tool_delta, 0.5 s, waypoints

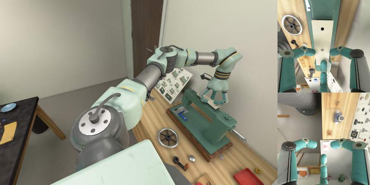R 401 310 -280, 0 100 0, 100 0 -9, 40, tips 0 -28 133, 24 14 133, -24 14 133. L 399 437 425, 6 99 -13, 57 7 82, 34, tips 0 25 134, 25 -18 133, -16 -9 128. Base. Head 65 41. Camera 707, 0 65 76, 100 0 0

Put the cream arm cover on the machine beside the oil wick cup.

R500500500500500500501t500500500i500499500m500500499 L501501510500500500484t500490495i490512493m501500500 B500500500
